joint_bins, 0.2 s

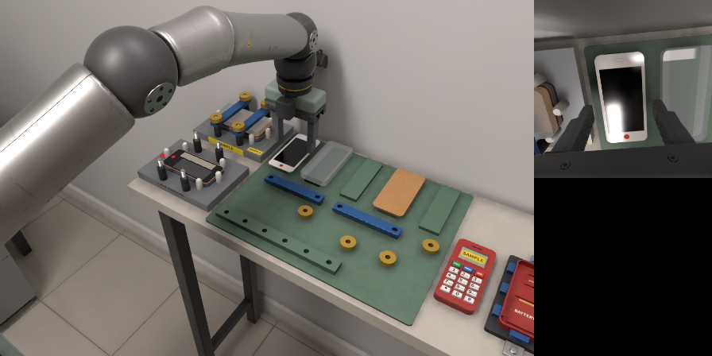R joints 18 61 25 53 -23 70 3, 727 -90 894, 0 0 -100, 0 -100 0, 67. Torso joints 500. Base. Camera 98 -479 1439, 60 45 -66, 57 -82 -4

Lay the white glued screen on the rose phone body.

128 129 128 128 128 127 128 155 128 128 128 128
